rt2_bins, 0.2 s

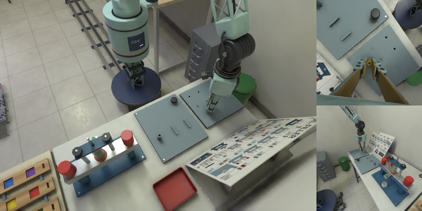R 836 50 35, 0 0 -100, -69 73 0, 17. Base. Camera 1126 -412 764, -48 28 -83, 51 86 0

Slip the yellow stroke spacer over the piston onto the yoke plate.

0 128 128 132 128 128 128 240 128 128 128
